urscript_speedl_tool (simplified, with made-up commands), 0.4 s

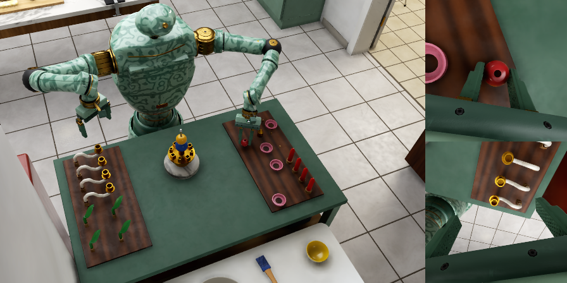R -387 1208 1036, -1 100 -1, -61 -1 -79, 110. L 211 1469 1185, -9 87 -49, -98 0 18, 34. Base. Camera 1509, 3 78 63, 100 -4 0

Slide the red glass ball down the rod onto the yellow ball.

right: speedl(in_tool([0.000, 0.000, 0.000, 0.00, 0.00, 0.00]), a=5)
right: rq_move(0)
left: speedl(in_tool([0.012, 0.000, -0.020, 0.00, 0.00, 0.00]), a=5)
left: rq_move(198)
set_base([0.000, 0.000, 0.000])
